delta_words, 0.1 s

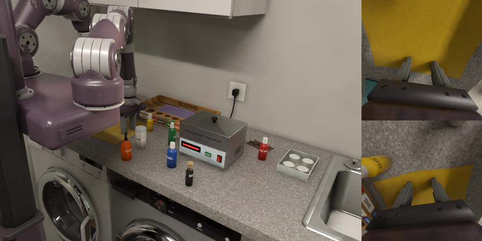R -201 565 1181, -1 100 -1, -47 -1 -88, 49. L -358 564 1264, 0 100 0, -48 0 -88, 50. Base. Camera 579, 2 40 92, 100 -5 0

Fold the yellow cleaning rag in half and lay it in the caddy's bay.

R down 4 near 1 tipaway 0 L left 1 down 3 B500500500
